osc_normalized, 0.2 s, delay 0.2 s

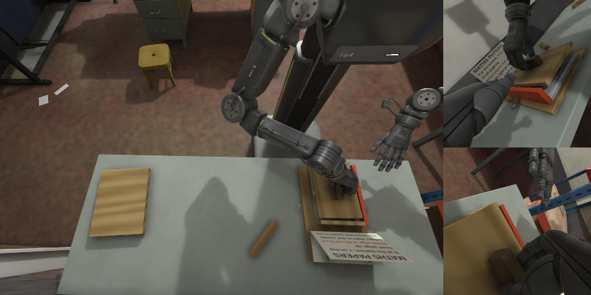R 414 -17 789, 34 3 -94, -8 100 0, 15, tips 13 26 104, 17 53 104, 3 53 105, -11 53 102, -23 50 92. L 290 141 789, 26 -16 -95, -83 47 -31, 26, tips 47 -87 63, 22 -121 81, 4 -129 86, -15 -122 82, -33 -103 71. Base. Camera 590 -361 1484, -41 -5 -91, -4 100 -4

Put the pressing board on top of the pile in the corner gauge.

[0.032, 0.033, -0.020, 0.000, 0.000, 0.000, 1.00, 0.000, 0.000, 0.000, 0.000, 0.000, 0.000, 0.000, 0.000, 0.000, 0.000, 0.000, 0.000, 0.000, 0.000, 0.000, 0.000, 0.000, 0.000, 0.000, 0.000, 0.000, 0.35, 0.000, 0.000, 0.000, 0.000, 0.000, 0.000, 0.000, 0.000, 0.000, 0.000, 0.000, 0.000, 0.000, 0.000, 0.000, 0.000, 0.000, 0.000]
